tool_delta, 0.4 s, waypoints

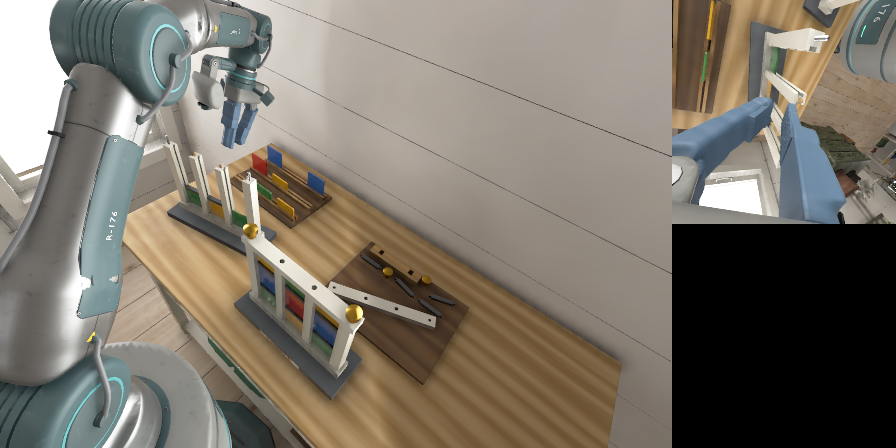R -211 469 683, -22 92 -31, -52 -38 -77, 16. Base. Camera 1500, 8 73 68, 99 -11 0

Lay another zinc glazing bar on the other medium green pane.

R601466526501478553500 B500500500
